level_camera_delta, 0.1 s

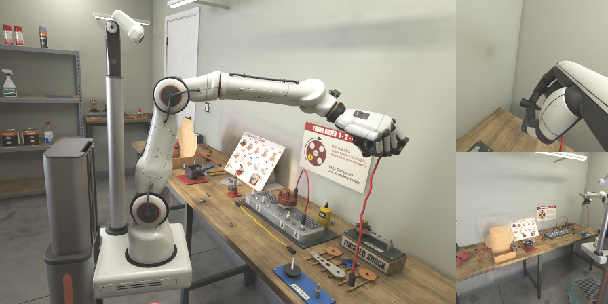R 493 220 848, 54 83 11, 65 -33 -69, 3, tips 25 49 155, 26 82 156, 9 64 89, -15 61 78, -32 60 71. Base. Camera 681, 2 27 96, 100 -8 0

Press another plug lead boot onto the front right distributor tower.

R496500505497496500497t501508496i501492496m500500500r500500500l500500500 B500500500
